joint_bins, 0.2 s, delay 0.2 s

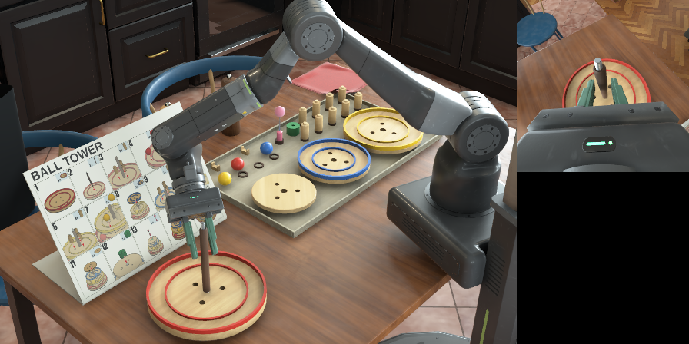R joints -72 62 58 49 77 -119, 125 602 132, -74 11 -66, 15 99 0, 30. Torso joints 478. Base. Camera -1066 1063 1152, 75 -37 -55, -44 -90 -1

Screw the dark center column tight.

117 119 134 99 114 149 69 128 128 128 128
